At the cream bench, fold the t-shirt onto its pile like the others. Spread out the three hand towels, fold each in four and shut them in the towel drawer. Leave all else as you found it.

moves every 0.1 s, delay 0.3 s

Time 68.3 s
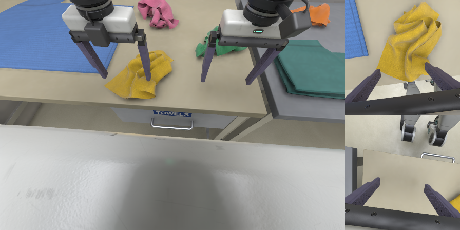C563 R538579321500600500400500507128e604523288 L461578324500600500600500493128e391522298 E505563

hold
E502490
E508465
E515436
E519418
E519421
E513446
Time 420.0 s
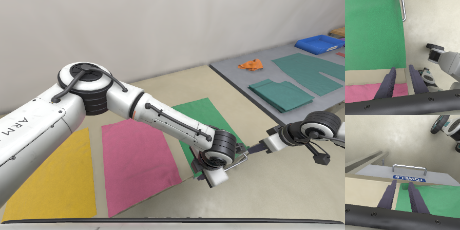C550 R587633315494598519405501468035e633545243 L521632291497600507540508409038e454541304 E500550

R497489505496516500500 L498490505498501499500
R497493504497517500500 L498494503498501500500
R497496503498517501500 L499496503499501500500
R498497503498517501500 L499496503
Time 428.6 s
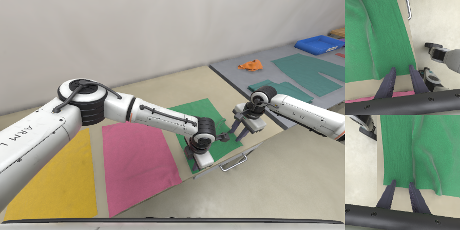C550 R576642335500600500466500594038e616562273 L519644301500600500534500406038e448551304 E500550

R502497492
R501499497
hold
hold
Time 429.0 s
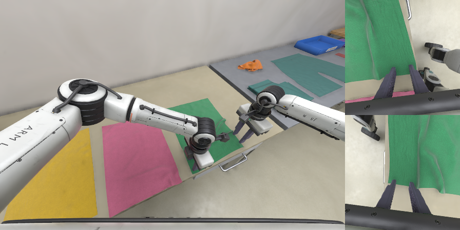C550 R578639331500600500466500594038e619560270 L519644302500600500534500406038e448551304 E500550

R499503496
R497506492
R498507493
R499508496
R500509498
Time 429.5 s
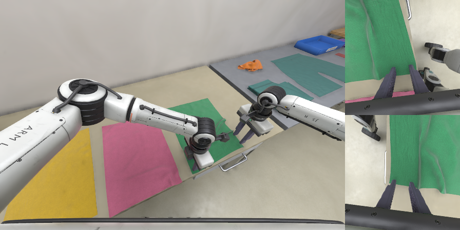C550 R577640329500600500466500594038e620560269 L519644301500600500534500406038e448551304 E500550

R500509499
R500506500
hold
hold
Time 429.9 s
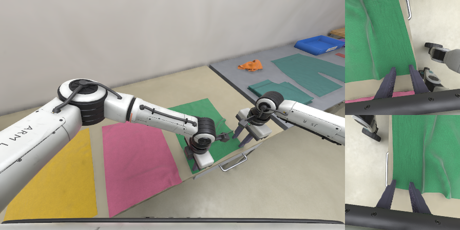C550 R577644328500600500466500594038e620561268 L519644301500600500534500406038e448551304 E500550

R500502501500500500490 L499502501500500500490
R499502502500500500490 L499502502500500500490
R499502503500500500490 L498502503500500500490
R499502503 L498502504
R499502503 L498502504
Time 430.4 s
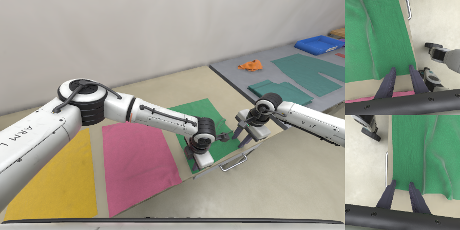C550 R577644328500600500466500594038e619562269 L519644302500600500534500406038e448551304 E500550

R499502503500500500490 L499502504500500500490
R499502504500500500490 L499502504500500500490
R498502504500500500490 L498502504500500500490
R498502503 L498502504
